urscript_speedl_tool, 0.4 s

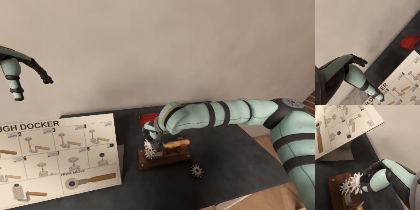R -19 375 281, 1 100 -1, -68 1 73, 21, tips 14 23 104, 20 56 105, 6 57 105. L -328 135 260, 0 100 0, 14 0 -99, 81, tips 13 10 103, 18 -89 104, 3 -90 105. Base. Camera 531, 2 58 82, 100 -3 0

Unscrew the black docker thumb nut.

speedl(in_tool([-0.003, 0.000, -0.002, 0.02, -0.01, -2.05]), a=5) # right
rq_move(234) # right
set_thumb([0.000, 0.000, 0.000]) # right
set_index([0.000, 0.000, 0.000]) # right
set_middle([0.000, 0.000, 0.000]) # right
speedl(in_tool([0.000, 0.000, 0.000, 0.00, 0.00, 0.00]), a=5) # left
rq_move(0) # left
set_thumb([0.000, 0.000, 0.000]) # left
set_index([0.000, 0.000, 0.000]) # left
set_middle([0.000, 0.000, 0.000]) # left
set_base([0.000, 0.000, 0.000])
